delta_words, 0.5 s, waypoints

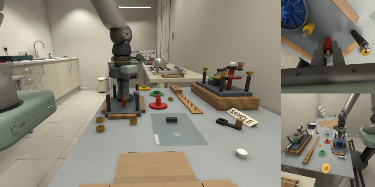R -67 166 541, 0 100 0, 75 0 -67, 15. Base. Camera 1029, 0 28 96, 100 1 0

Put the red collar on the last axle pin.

R down 9 tipaway 0 open 10 B500500500
